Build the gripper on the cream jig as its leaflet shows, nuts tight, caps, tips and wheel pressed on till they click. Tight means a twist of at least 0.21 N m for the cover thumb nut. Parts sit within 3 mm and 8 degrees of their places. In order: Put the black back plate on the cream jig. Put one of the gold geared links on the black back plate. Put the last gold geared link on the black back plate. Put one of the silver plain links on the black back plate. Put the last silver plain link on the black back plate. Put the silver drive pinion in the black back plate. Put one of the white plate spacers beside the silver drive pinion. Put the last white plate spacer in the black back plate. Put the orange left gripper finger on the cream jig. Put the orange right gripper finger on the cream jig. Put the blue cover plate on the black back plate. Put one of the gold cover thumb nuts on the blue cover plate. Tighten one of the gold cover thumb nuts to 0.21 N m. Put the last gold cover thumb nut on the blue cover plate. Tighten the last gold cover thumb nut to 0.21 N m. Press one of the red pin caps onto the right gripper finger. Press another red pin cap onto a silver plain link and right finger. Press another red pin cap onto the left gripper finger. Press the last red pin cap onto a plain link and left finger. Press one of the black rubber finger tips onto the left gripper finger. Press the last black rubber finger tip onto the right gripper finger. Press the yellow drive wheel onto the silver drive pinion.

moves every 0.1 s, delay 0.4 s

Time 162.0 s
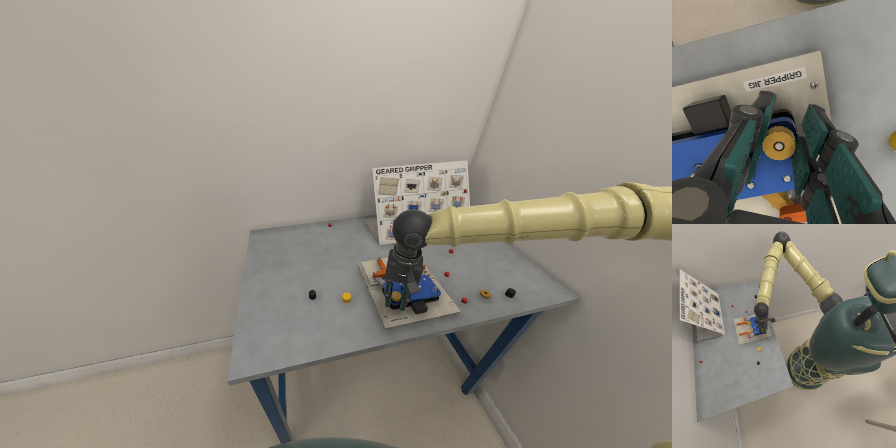C534 R543627349500600500407500538026e653536311

R499500506500553500500
R500500506500553500500
R502500506500553500500e496493500
R503500506500553500500e497493499
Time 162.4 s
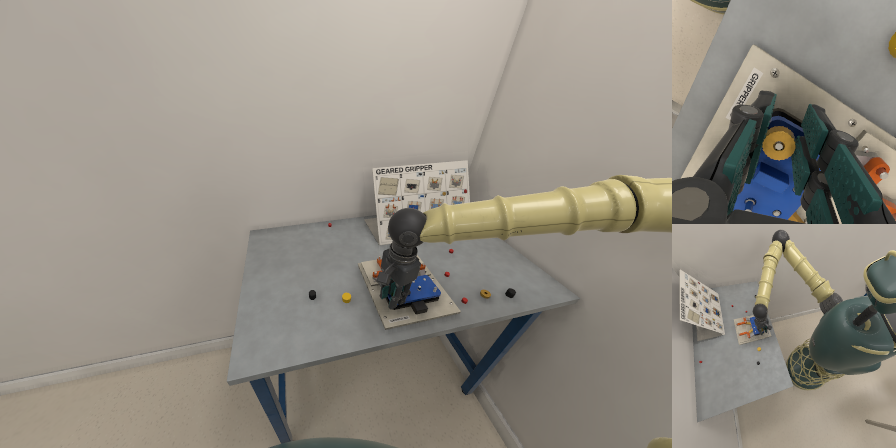C534 R541627351500600500460500592026e650533313

R504500505500553500500e497491498
R505500505500554500500e497490497
R505500503500554500500e498490496
R505500502500545500500
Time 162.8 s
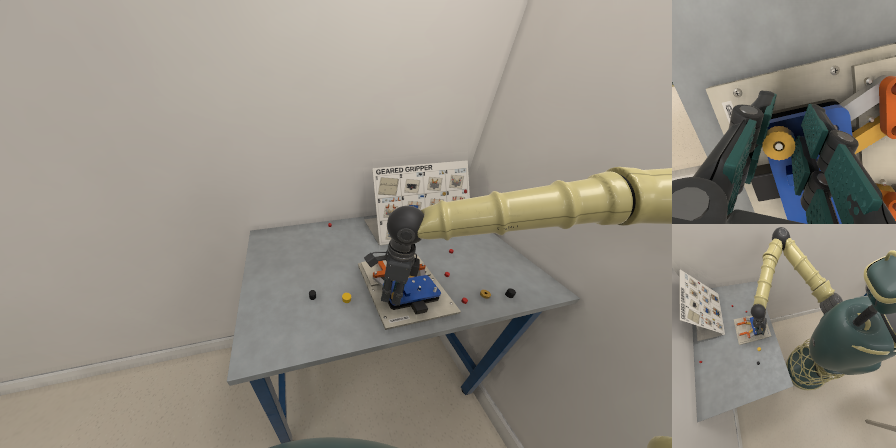C534 R541627353500600500538500593026e648529313

R503500501500524500500
R501500500500507500500
hold
hold
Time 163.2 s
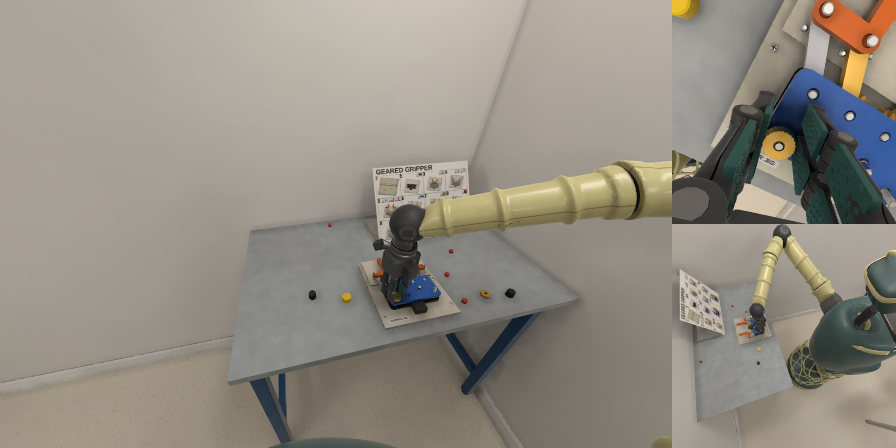C534 R543627355500600501593500538026e646525312

R500500500500500500510
R500500500500500500506
hold
hold
R498499499500492500500
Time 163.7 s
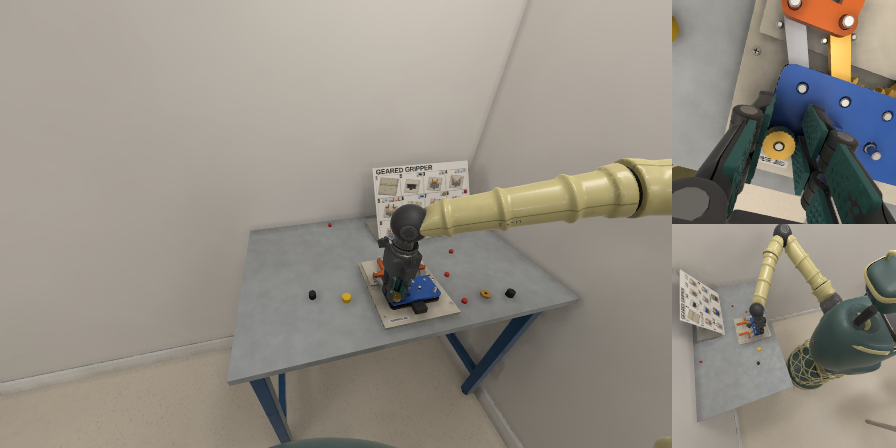C534 R543627356500600501597500526026e646523312

R496499498500471500500
R495500497500454500500
R495500496500448500500
R496500496500447500500e504512503
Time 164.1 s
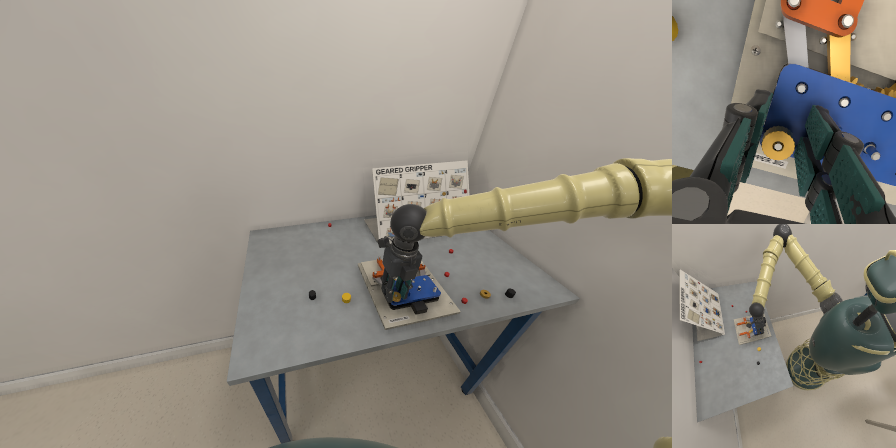C534 R544627356500600501597500526032e646524312

R497500495500447499500e505513503
R498500494500447499500
R499499494500447500500
R500500493500447500500
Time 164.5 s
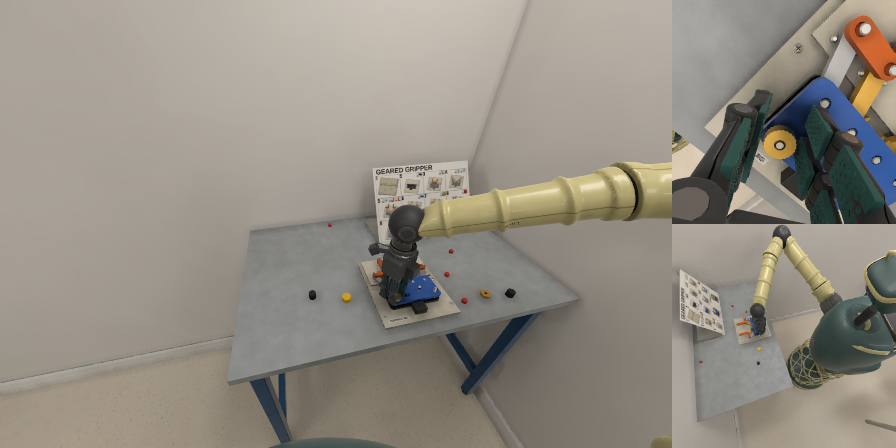C534 R542627354500600500566500575032e647526313

R501500494500448500500
R502500495500449500500e507511498
R503500495500449500500e508512497
R505500496500450500500e508510496
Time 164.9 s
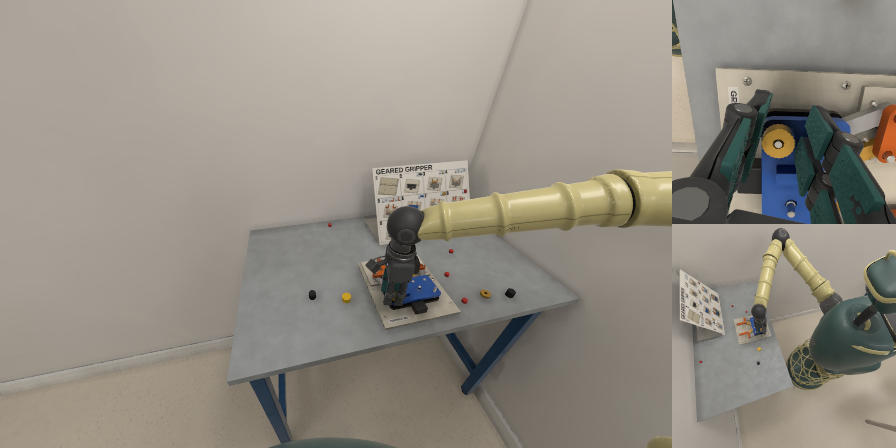C534 R541627352500600500491500600032e649531313

R505500497500450500500e507509496
R505500498500449499500e508509496
R505500499500449499500e506509497
R505500501500452500500e507508496
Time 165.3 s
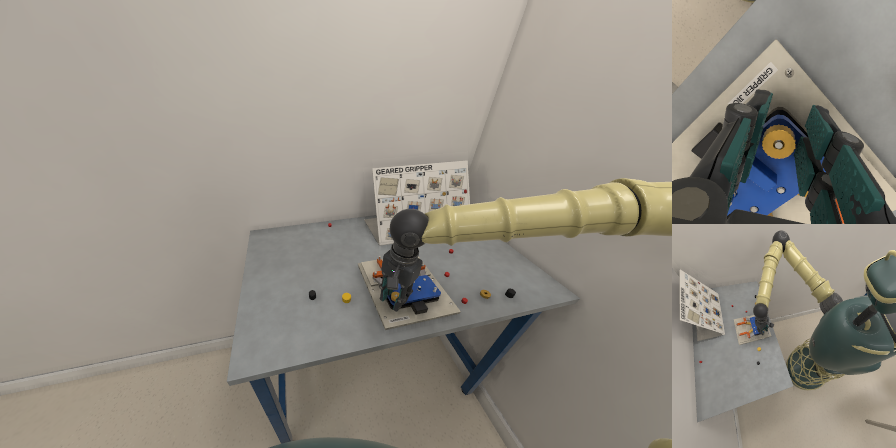C534 R542627350500600500423500564032e652535312

R503500503500469500500
R501500501500488500500
hold
hold
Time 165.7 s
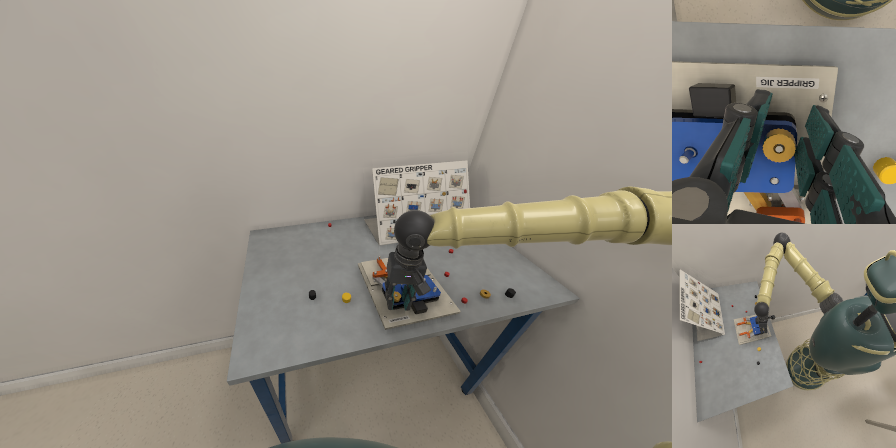C534 R544627348500600500400500493032e655539311

R500500500500501500468
hold
hold
hold
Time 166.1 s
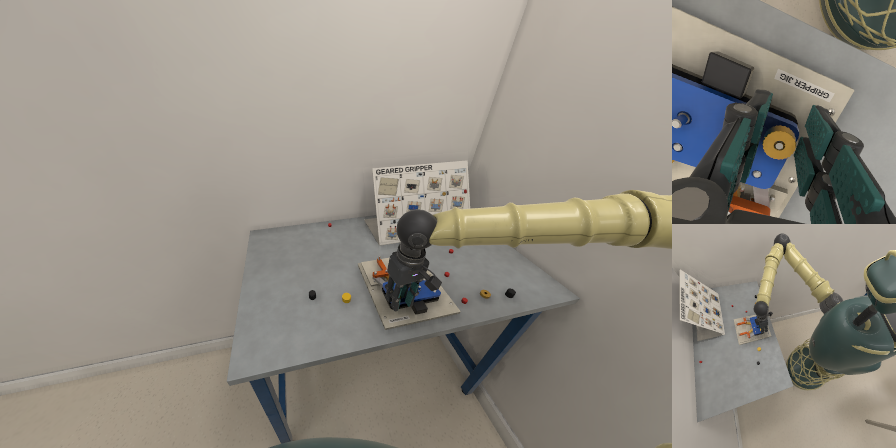C534 R545627349500600500406500465032e656540310

R500499500500502499500
R498499500500519499500
R495499499500539500500
R494499500501549500500
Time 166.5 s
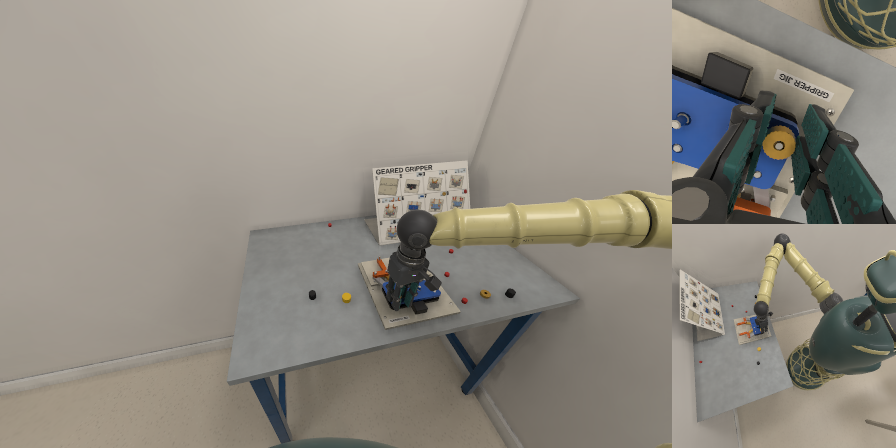C534 R545627349499600500406499466026e656541310

R494499501500551500500e494493504
R495499503500551500500e494494504
R495499504500551500500e493492504
R496499504500551500500e493491503
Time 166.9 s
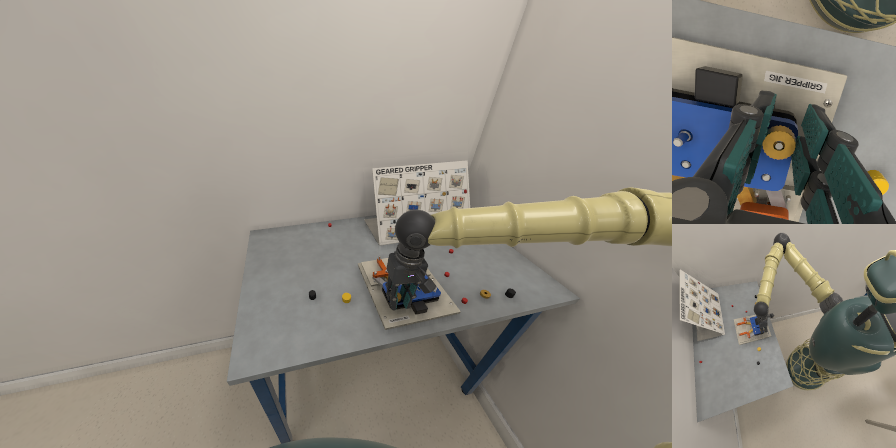C534 R544627349500600500400500494026e655539311

R497499505500550500500e493490502
R498499506500551500500e494490502
R499499506500553500500e493491502
R500499506500553500500e495490500
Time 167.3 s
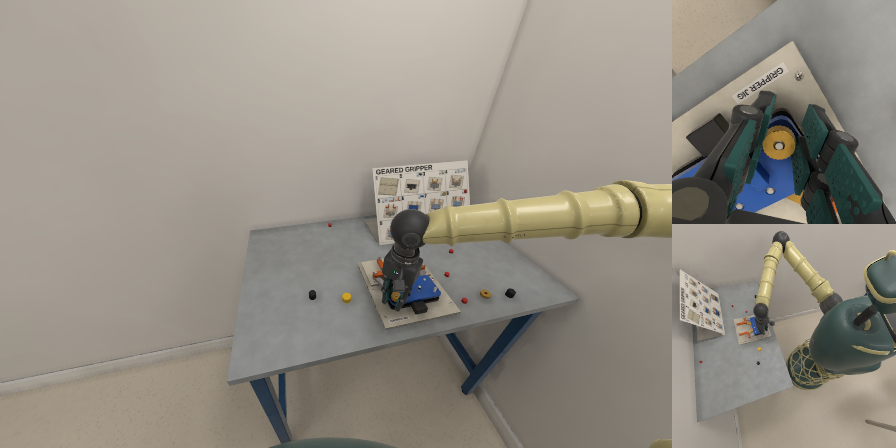C534 R542627350500600500425500566026e652535313

R501499506500553499500e495490500
R502499506500553499500
R503499505500553500500
R504499504500553500500
